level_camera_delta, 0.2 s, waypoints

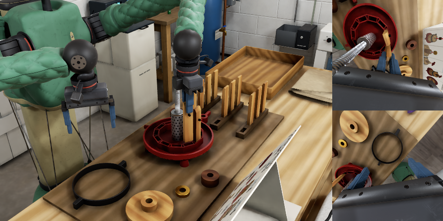R -230 533 874, 0 100 0, -98 0 -19, 110. L 50 556 1004, 0 100 0, 41 0 -91, 11. Camera 1629, -2 49 87, 100 3 0

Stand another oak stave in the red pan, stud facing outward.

R500500500 L500508500500500500489
